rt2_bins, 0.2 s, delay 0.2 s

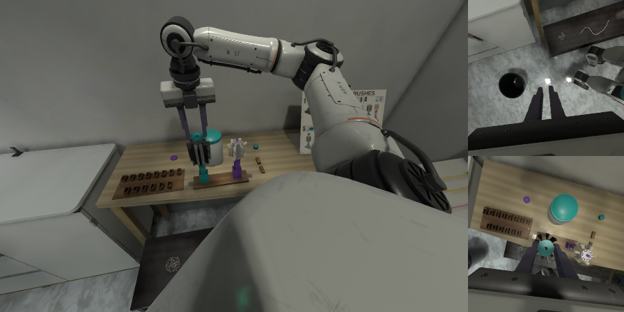R 466 -378 241, 13 -12 -98, -65 -76 0, 42. L 441 268 268, 6 -8 -100, -81 -59 0, 15. Base. Head -57 40. Camera 117 -71 523, 42 -64 -65, -84 -55 0

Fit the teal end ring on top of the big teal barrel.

0 128 128 125 129 127 128 192 128 128 128 128 128 128 224 128 128 128 128 128
